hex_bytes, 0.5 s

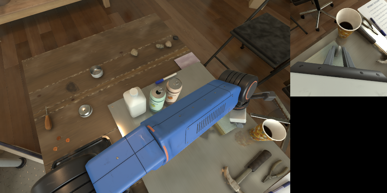R 416 602 172, 51 84 -17, -31 -1 -95, 28. Camera 652, 0 90 44, 100 0 0

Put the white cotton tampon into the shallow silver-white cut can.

7FD8018117FB7F97FEED4
